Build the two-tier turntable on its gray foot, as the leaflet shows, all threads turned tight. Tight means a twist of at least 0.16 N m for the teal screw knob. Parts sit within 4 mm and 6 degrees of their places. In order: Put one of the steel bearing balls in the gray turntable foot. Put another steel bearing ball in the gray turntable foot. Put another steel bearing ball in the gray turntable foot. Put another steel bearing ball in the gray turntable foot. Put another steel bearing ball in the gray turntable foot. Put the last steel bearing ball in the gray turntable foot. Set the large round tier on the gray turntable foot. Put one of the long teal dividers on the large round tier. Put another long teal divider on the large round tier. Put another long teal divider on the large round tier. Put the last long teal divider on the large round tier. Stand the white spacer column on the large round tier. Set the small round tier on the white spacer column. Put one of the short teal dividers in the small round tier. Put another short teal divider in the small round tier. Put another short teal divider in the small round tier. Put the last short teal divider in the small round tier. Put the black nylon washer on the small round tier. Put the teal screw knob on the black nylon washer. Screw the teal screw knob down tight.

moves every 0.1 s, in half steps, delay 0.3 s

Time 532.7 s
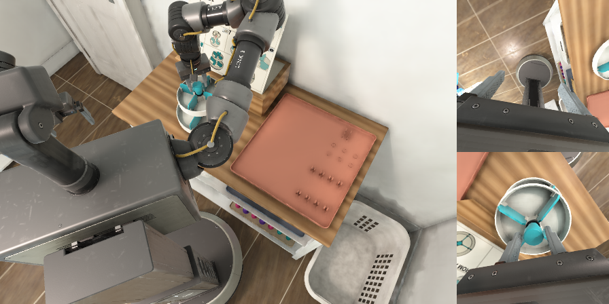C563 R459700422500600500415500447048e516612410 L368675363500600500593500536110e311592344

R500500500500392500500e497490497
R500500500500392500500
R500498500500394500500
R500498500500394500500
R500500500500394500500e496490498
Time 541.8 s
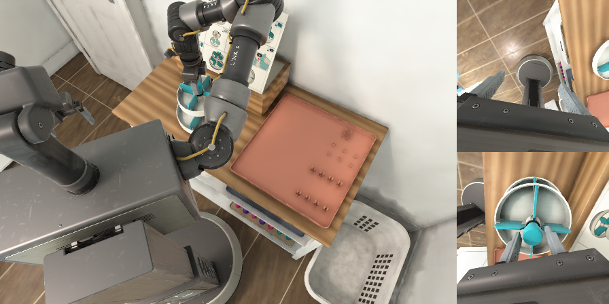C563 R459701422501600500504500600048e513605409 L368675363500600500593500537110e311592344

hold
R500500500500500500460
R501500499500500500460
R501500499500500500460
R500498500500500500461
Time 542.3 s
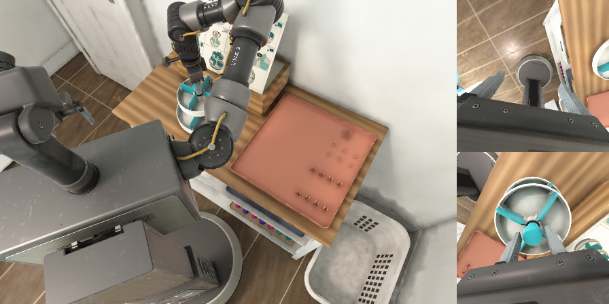C563 R459701422500600500467500595048e513607409 L368675363500600500593500537110e311592344

R500498500500508500500
R500500500500546500500
R500500500500586500500
R500500500500604500500
R500500500500606500500e504504502
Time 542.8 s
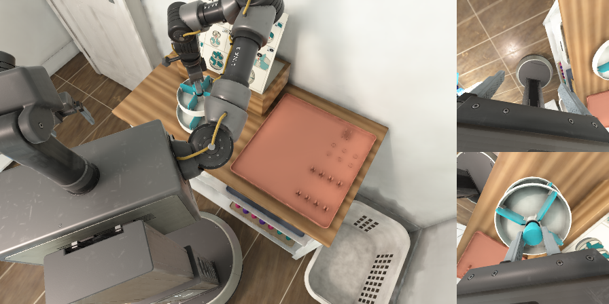C563 R459701422501600500482500598036e513607409 L368675363500600500593500537110e311592344

R500500500500606500500
R500500500500606500500
R500500500500608500500e503506500
R500500500500608500500
R500502500500608500500
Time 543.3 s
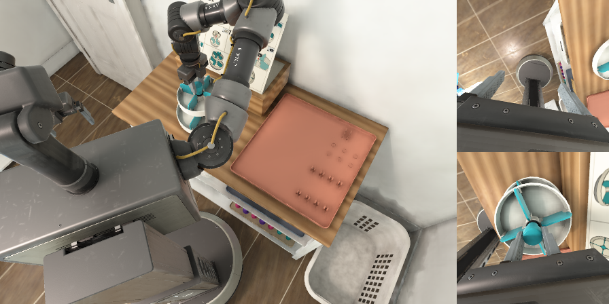C563 R459701422500600500565500576036e514609410 L368675363500600500593500537110e311592344

R501502501500606500500e501504501
R501502501501608499500
R501502501501608499500
R501502501500608500500e503504500
R501502501500606500500
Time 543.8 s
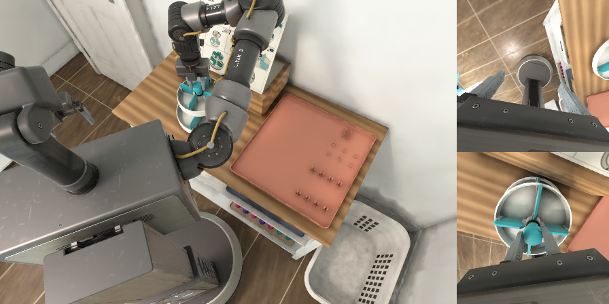C563 R459701422500600500599500485036e515611410 L368675363500600500593500537110e311592344

R501502501501606499500
R501502501500608500500e497500500
R501504501500608500500e494484497
R503504500500608500500
R503504500499606499500
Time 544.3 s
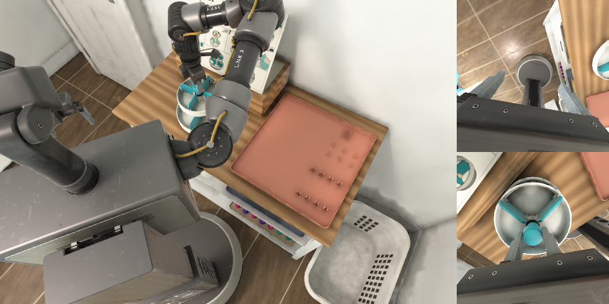C563 R459701422500600500530500405036e515612410 L368675363500600500593500536110e311592344

R503504500499600499500e499502501
R501504499500562500500
R501504499500526500500
hold
hold
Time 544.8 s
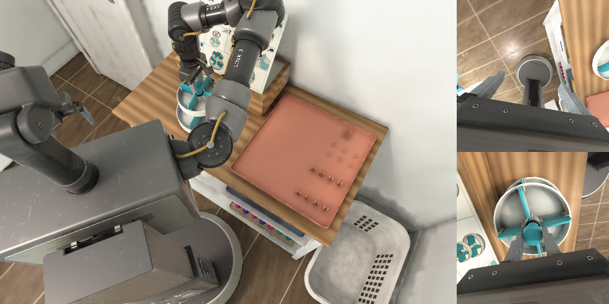C563 R459701422500600500449500414036e515611410 L368675363500600500593500537110e311592344

R501504499499504499516
hold
hold
hold
R500496500
R500480500
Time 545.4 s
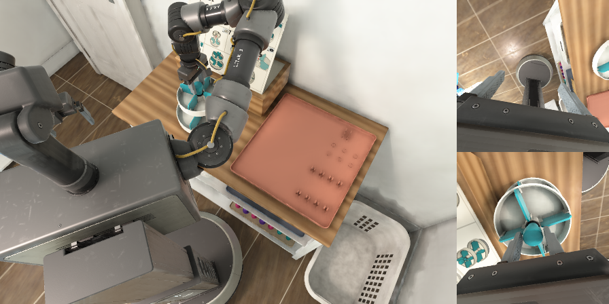C563 R459701422500600500445500417052e515611410 L368675363500600500593500536110e311592344

R499464499
R500448494e504464483
R502440487e504446475
R507448469e513452472
R511460452e521468475
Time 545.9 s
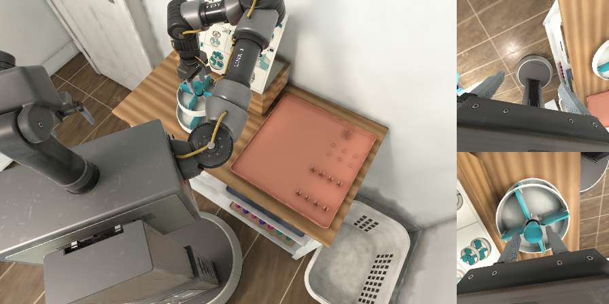C563 R459696422500600500444500417052e516606408 L368675363500600500593500536110e311592344

R512472448e522480480
R512478454e519484482
R509484465
R505490476
R502496487
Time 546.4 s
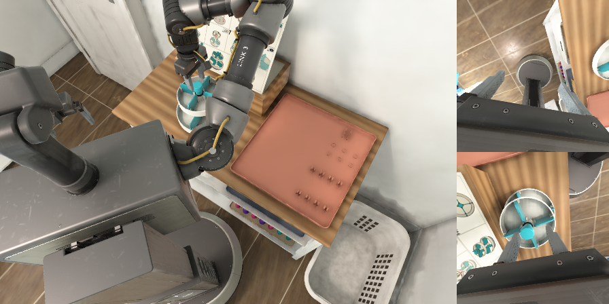C563 R461685413500600500444500417052e519599403 L368675363500600500593500536110e311592344

hold
hold
hold
hold
hold
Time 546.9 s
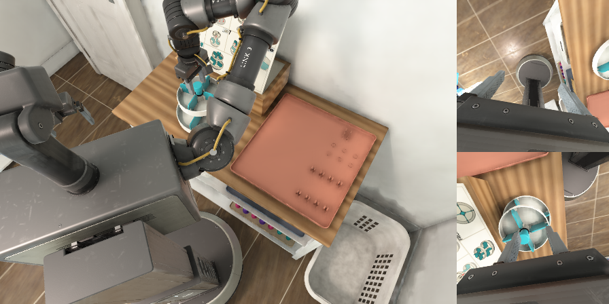C563 R462683407500600500444500417052e521597401 L368675363500600500593500537110e311592344

hold
hold
hold
hold
hold
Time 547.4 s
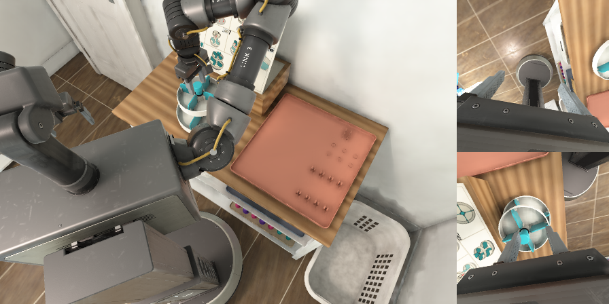C563 R462683407500600500444500417052e521597401 L368675363500600500593500537110e311592344

hold
hold
hold
hold
hold
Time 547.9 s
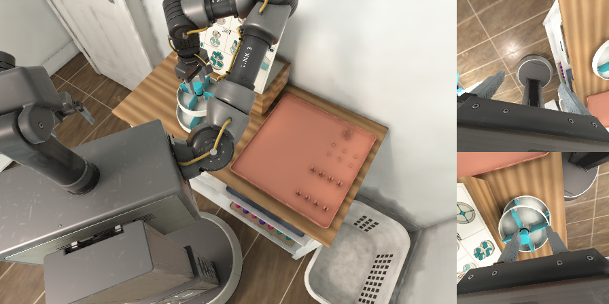C563 R462683407500600500444500417052e521597401 L368675363500600500593500536110e311592344

done
